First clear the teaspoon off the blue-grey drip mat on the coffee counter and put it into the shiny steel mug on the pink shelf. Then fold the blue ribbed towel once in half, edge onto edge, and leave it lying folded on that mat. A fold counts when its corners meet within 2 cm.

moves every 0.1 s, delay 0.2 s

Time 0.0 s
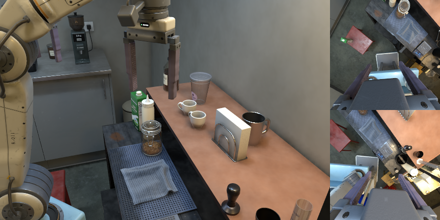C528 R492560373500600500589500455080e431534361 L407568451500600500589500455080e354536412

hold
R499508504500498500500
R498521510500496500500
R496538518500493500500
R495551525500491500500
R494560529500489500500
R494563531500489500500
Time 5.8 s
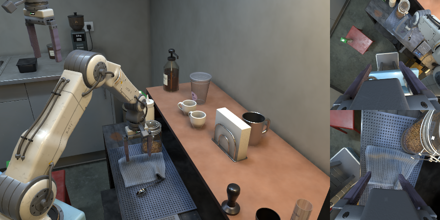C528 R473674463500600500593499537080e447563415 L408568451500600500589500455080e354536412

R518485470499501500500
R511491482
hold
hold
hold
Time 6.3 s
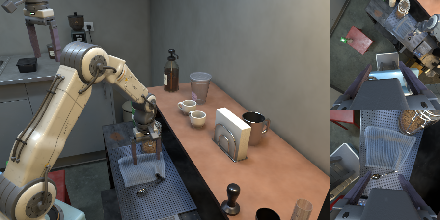C528 R482667449500600500593500536080e451554404 L408568451500600500589500455080e354536412

R500500500
hold
R501501499500504501490
R502502499499511501500
R505503497498521502474
R507505496497530502500
R509506495497537502482
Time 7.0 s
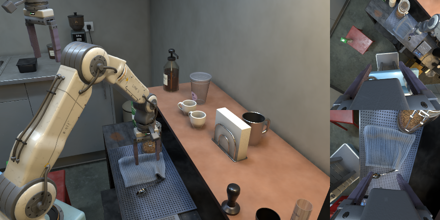C528 R482667449499600499596501529056e451555404 L408568451500600500589500455080e354536412

R509508495496541502500
R509510495495543502486
R510512494494543502500
R511517493494543501496
R512523493494543501500
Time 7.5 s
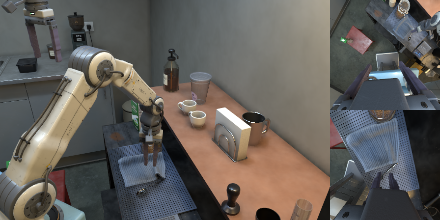C528 R485670447495600495597504475020e456559406 L408568451500600500589500455080e354536412

R511526494494538500500
R510524495495531500500
R507517497497521500500
hold
hold
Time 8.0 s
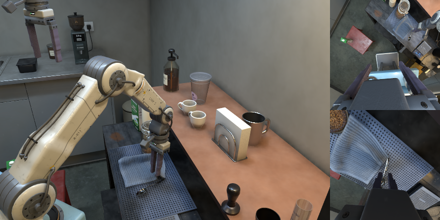C528 R490680444490599491570501428016e463567409 L408568451500600500589500455080e354536412

hold
hold
R503509503
R505517506
R507524508
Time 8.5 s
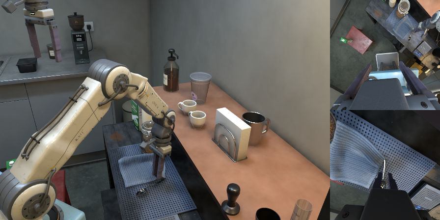C528 R491681444489599491565500424016e463568410 L407568451500600500589500455080e354536412

R507524508
R506520507
R504516505
R502510502
R501505501
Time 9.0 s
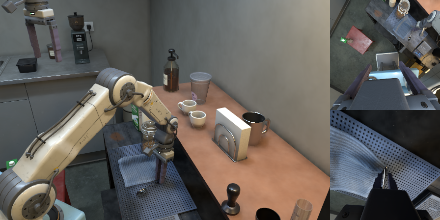C528 R493691447489599491565500424016e467576413 L408568451500600500589500455080e354536412

hold
R501503500500500499484
hold
hold
hold
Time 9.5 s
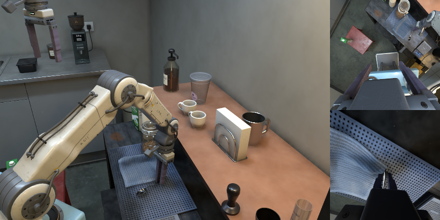C528 R494691448489599491565500424001e467576414 L407568451500600500589500455080e354536412

hold
hold
hold
hold
R496495496500499500517
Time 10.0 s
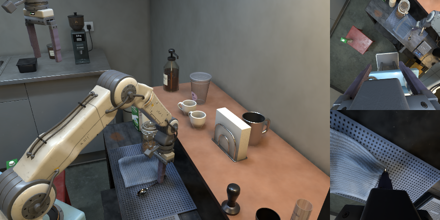C528 R494691448490599491565500424000e467576414 L407568451500600500589500455080e354536412

R492489493
R488490489500497500500
R487496488500497500500
R488505489
R492510492500498500500
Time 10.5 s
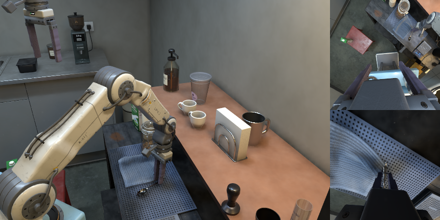C528 R491689445490599491567500425017e465573413 L407568451500600500589500455080e354536412

hold
hold
hold
R499501500500500500483
hold
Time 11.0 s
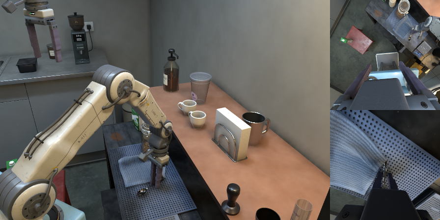C528 R489691443490599491568500427017e465572412 L408568451500600500589500455080e354536412

hold
R500500500
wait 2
R495496493500497500500
R490493486500494500500
R487493479500488500500
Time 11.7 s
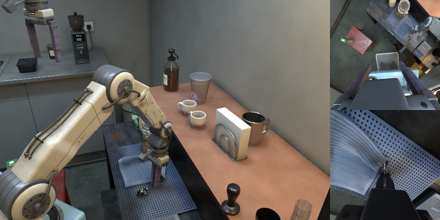C528 R488691442490599491569500427006e465572412 L408568451500600500589500455080e354536412

R487495476500483500500
R488499475499480500500
R489500476499481501500
R490504480499485501500
R492506484500491500512
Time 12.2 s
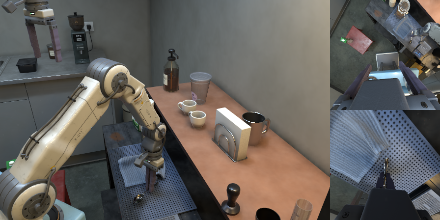C528 R483690433493599489583500445006e462566409 L408568451500600500589500455080e354536412

R495506490
hold
hold
R500500500499500501500
R501500501497500502500
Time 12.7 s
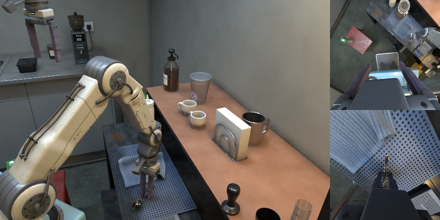C528 R481692429494599488587500451018e462565408 L408568451500600500589500455080e354536412

R502499503494500503500
R503498506490500505500
R503497507487500507500
R504496508486500508500
R504496507487500508500
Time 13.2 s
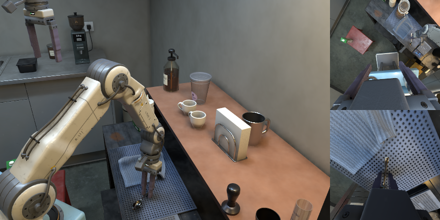C528 R482691430488597479587500451018e463569411 L407568451500600500589500455080e354536412

R503497505490500506500
R502498504493500504500
R501499502496500502500
hold
hold
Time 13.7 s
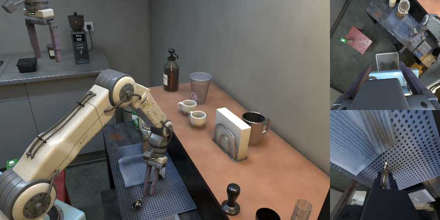C528 R483690432481592465587500451018e465577416 L408568451500600500589500455080e354536412

hold
R501503501500502500500
R502506503500504500482
hold
hold
R501502501
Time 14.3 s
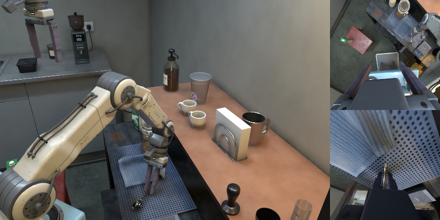C528 R484691433479591465586500449007e466578416 L408568451500600500589500455080e354536412

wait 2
R500491499
R499480498
R498468496
R497463496
R497465496
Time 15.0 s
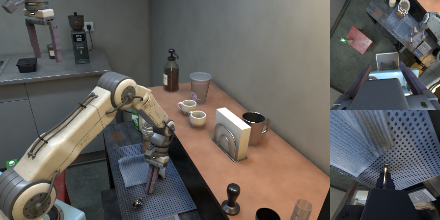C528 R484688433479592465586500448007e465575415 L408568451500600500589500455080e354536412

R498471497
R499481498
hold
hold
hold
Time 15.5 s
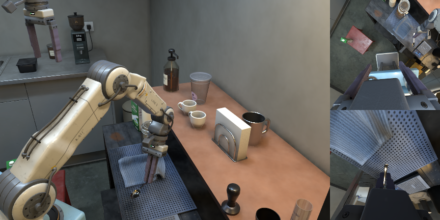C528 R483675432479592465586500448007e462568411 L408568451500600500589500455080e354536412

hold
R504486501504501497500
R508470503508502493500
R514450505513504489500
R517439506515505487500
R519433506517505485500
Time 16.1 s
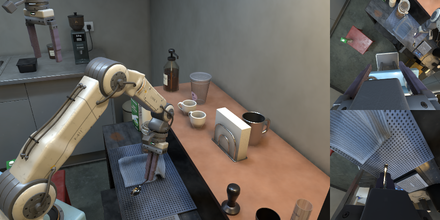C528 R485670432483594471585499447007e459561406 L408568451500600500589500455080e354536412

R520431506518505485500
R520430507519505485500
R521429507519506485500
R524430508519506485500
R528431508519506485500
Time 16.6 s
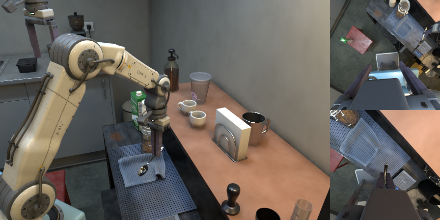C528 R493642435502600496580496440007e446543387 L408568451500600500589500455080e354536412

R535435510518507485500
R542438512517507485500
R550443513516508485500
R556448514515508485500
R560454515514508486500
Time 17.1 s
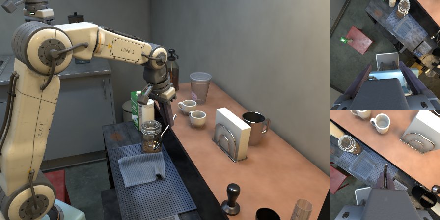C528 R506614439524595521573497432007e439538376 L407568451500600500589500455080e354536412

R563458516513508486500
R565461516513508486500
R566463516512507486500
R567465515512507487500
R567467516511507487500
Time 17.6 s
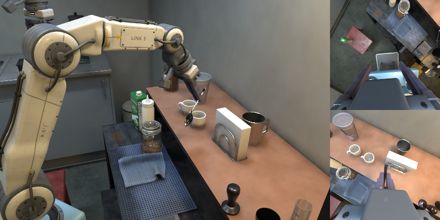C528 R532595446545582535564497423007e446541379 L408568451500600500589500455080e354536412

R569472516511507487500
R570480516511506486500
R569496516510505487500
R565511515508505489500
R554519512506504492500
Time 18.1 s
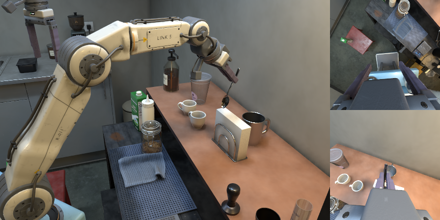C528 R558584452561568541557499418007e458548385 L407568451500600500589500455080e354536412

R542520509504503494500
R525513505503501496500
hold
R503502501
hold
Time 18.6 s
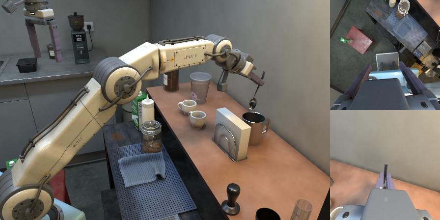C528 R580590457570556543553500415007e473562391 L408568451500600500589500455080e354536412

hold
hold
R499512500
R499525500
R499537499
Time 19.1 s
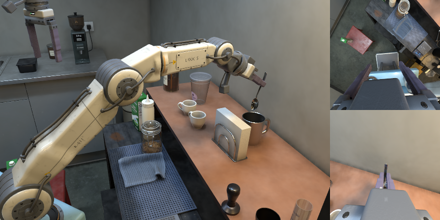C528 R580590457570556544553500415007e473562391 L408568451500600500589500455080e354536412

R499542499
R499544499
R500545499
R500543500
R500540499
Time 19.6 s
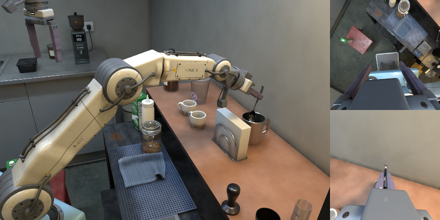C528 R580606457570556544553500415007e473562391 L408568451500600500589500455080e354536412

R499532500
R499523500500500500513
R499513500
hold
hold
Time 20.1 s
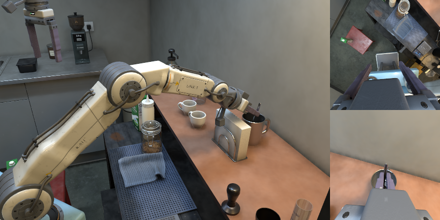C528 R580620457570556544553500415019e475564392 L408568451500600500589500455080e354536412

hold
hold
R492490495
R484479490
R473469483
R465467479499500500500
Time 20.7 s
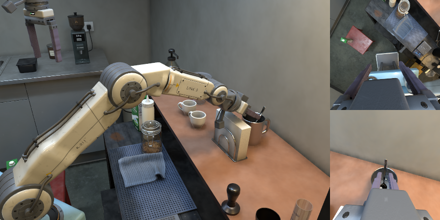C528 R578620456570556544553500415020e473562391 L408568451500600500589500455080e354536412

R456473473498499501500
R447480470496498502503
R439492471493496503500
R433503476489493505506
R430516485485488506500
